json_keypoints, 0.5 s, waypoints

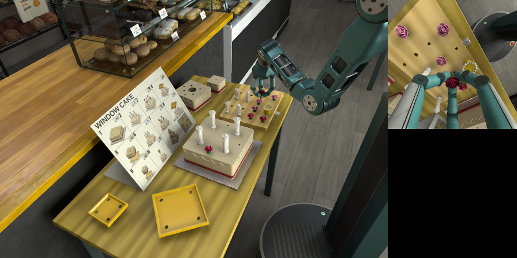R 267 -373 87, 0 0 -100, 0 100 0, 11, tips 0 -14 151, 11 7 152, -12 7 152. Base. Camera 442 666 782, 10 -75 -65, -100 -7 -7
{"arm": {"points": [267.6, -373.3, 206.5, 267.4, -388.0, 86.5, 267.4, -357.4, 86.6], "thumb": [0.0, -13.8, 151.4], "index": [11.4, 6.6, 152.0], "middle": [-12.1, 7.0, 151.8]}, "base": [0.0, 0.0, 0.000]}

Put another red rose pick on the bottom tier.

{"arm": {"points": [426.6, -288.9, 268.5, 426.4, -292.8, 148.2, 426.4, -272.9, 149.2], "thumb": [0.0, -6.8, 147.9], "index": [0.6, 0.5, 145.9], "middle": [-1.4, 1.0, 145.7]}}
